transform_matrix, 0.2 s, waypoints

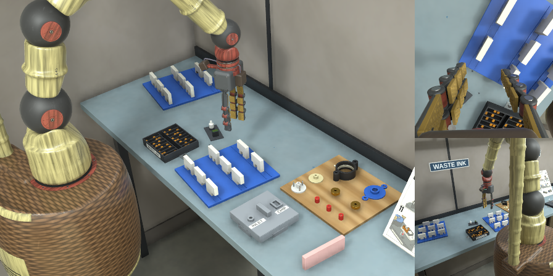R 516 -179 134, 0 1 -100, -97 -26 0, 53. Base. Camera -620 -1279 1171, 56 60 -57, 68 -73 -9
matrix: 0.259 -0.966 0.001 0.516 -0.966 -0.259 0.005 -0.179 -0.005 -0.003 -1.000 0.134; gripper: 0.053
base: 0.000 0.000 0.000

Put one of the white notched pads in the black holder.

matrix: -0.052 -0.999 0.008 0.520 -0.999 0.052 -0.001 -0.199 0.001 -0.008 -1.000 0.107; gripper: 0.044
